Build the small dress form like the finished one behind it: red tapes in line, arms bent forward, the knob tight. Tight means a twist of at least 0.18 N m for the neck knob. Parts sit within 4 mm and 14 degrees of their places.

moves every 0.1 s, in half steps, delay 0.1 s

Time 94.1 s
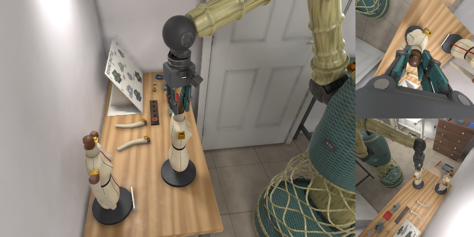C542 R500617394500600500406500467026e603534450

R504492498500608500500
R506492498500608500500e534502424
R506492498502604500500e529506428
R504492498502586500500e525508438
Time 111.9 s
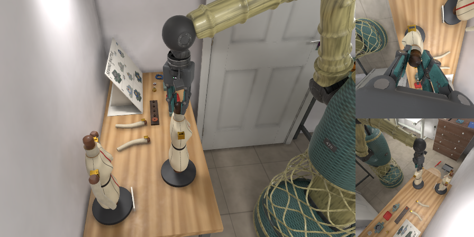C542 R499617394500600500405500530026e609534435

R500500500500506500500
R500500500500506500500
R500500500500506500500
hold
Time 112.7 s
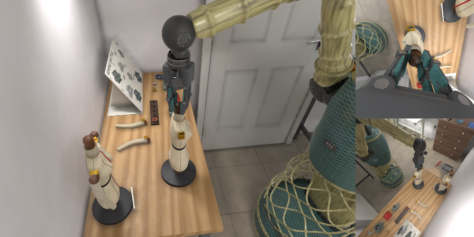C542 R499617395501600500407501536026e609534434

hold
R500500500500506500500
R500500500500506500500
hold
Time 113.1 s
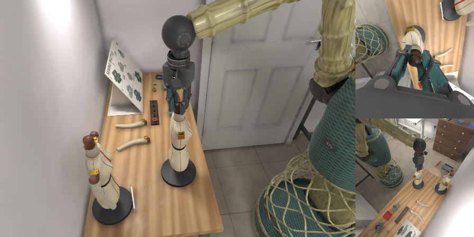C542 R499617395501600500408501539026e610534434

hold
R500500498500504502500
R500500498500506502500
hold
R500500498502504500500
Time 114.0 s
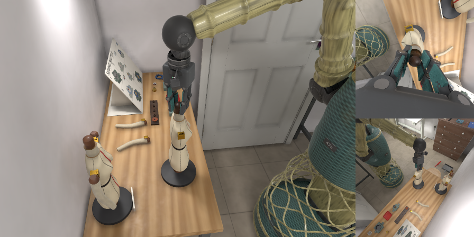C542 R499617395501600500409500542026e610534432

hold
hold
R502498498
hold
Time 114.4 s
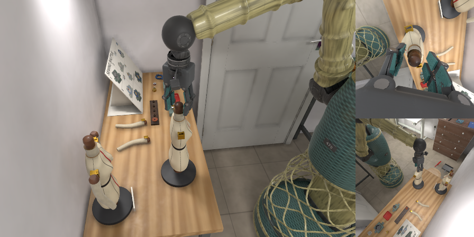C542 R499617395501600500410500543051e610534432

R500498500
hold
hold
hold
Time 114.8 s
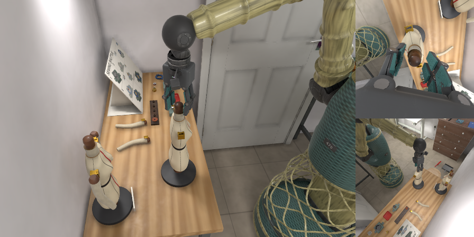C542 R499617394501600500410500543051e610534432

hold
R500468502498502500500
R495438510496506502500
R488430529492516501500
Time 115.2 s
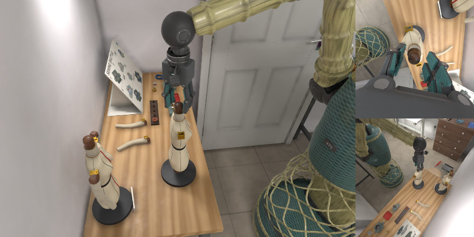C542 R499613395500600499410501544051e610534433

R480446547486526501500
R469472560484532503500e496490550
R465496564484534505500
R461522565487534507500
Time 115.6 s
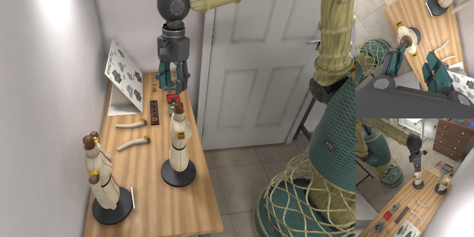C542 R494603405498599490420504560051e611532440

R455546565491532507500
R449566562493530508500
R449578558495528508497
R452586549497526508500
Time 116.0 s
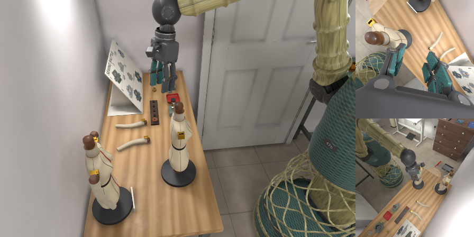C542 R482616420489598484438506579050e605534446

R455588539497524508500e462522505
R458594531499522508500e460524503
R460598529499518508500e458526495
R466602524499516508500e459530489
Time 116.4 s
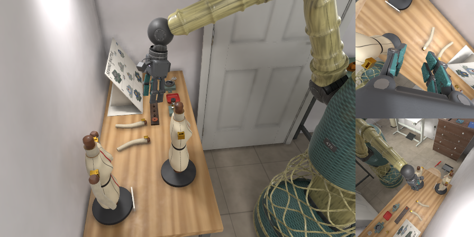C542 R474633427482597485451505587048e598538447

R470602520502518506500e459532489
R472604520502518506500e457534489
R475604518502514506500
R477606516502514506500
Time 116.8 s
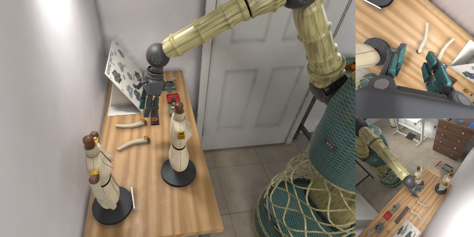C542 R466658433476596488463503593048e586547445

R479606514502514506500
R479604514502514506500
R481600515502514506500
R485584511502512504500e464544473
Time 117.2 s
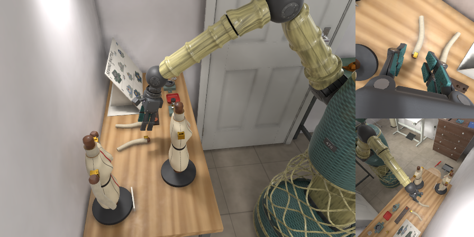C542 R462678436472595491472501596048e578554442

R491564507502508502500e474538470
R496534502502504502500e487522481
Re496506494
R502498500
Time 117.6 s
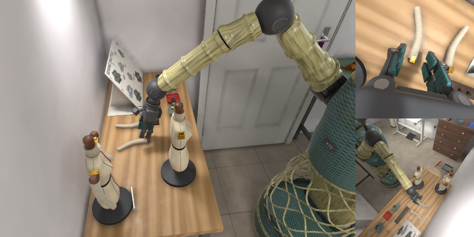C542 R460690437470595493477500597048e572562438

hold
R500504500
R496524498
R496548498500502500500
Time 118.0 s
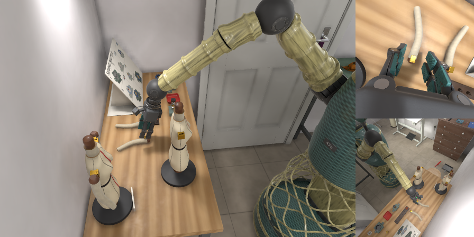C542 R460690438470595493477500597048e572562438

R496556498
R498546498
R500522498
hold
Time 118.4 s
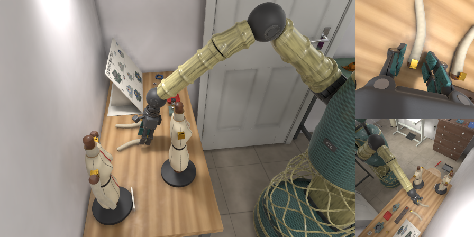C542 R459700437470595494478500598048e568567437

hold
hold
R500502500
R500506500
R500510500
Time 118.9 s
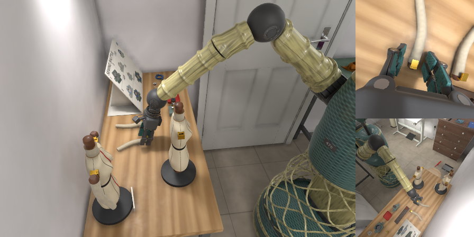C542 R459701437470595494478500598048e567568437

R500510500
R502510500
R502510500
R500500500
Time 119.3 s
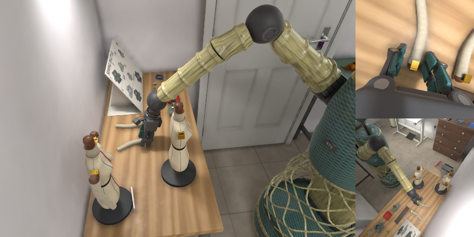C542 R459703437470595493478500598048e566569437

hold
hold
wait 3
R500500498500500500477
hold
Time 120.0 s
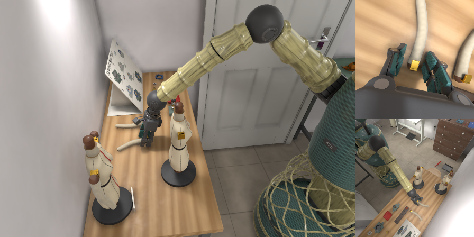C542 R459703437470595493478500598048e566569438

R500498500
hold
hold
hold
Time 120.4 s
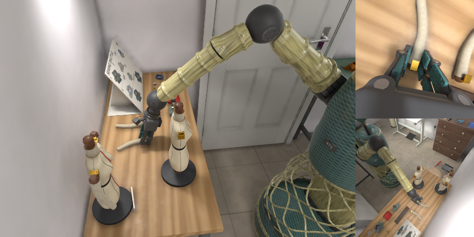C542 R459703437470595493478500598026e566569438

R502490498497500510500
R502480498494500522500
R502472500494500530500
R502472500493500534500
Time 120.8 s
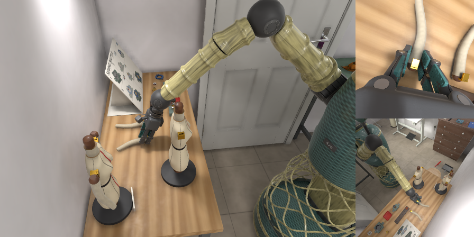C542 R459699437458590491478500598027e569563445

R500472500491500537500
R500468500491500537500
R500468500491500535500
R498470498491498535500
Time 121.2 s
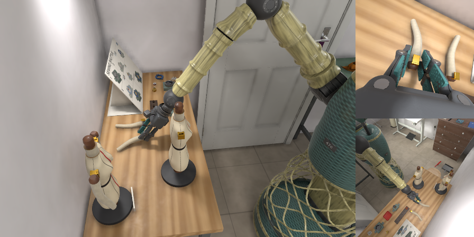C542 R459694437438577487479500598027e571559463

R496472498491498537500e494528638
R494474500491500537500e491538622
R494474496491500537500e488548609
R492474495491500537500
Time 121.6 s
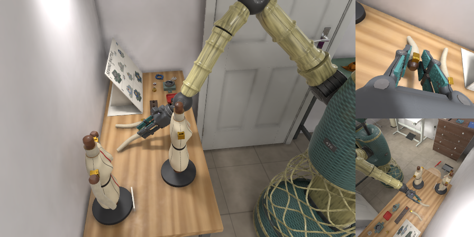C542 R458688437420557483479500598027e570563489

R490476499491498537500
R490480499491498535500
R492482499494500530500
R496488498494500522500e486532523
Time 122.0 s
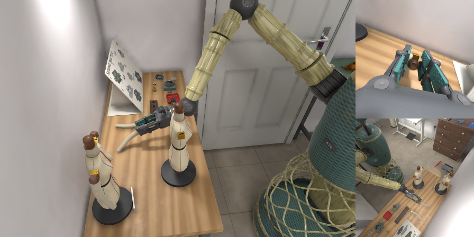C542 R457682437408533480479500598027e567574507

R498492496497498512500
hold
R500502500500500502500
R500502500500500502490
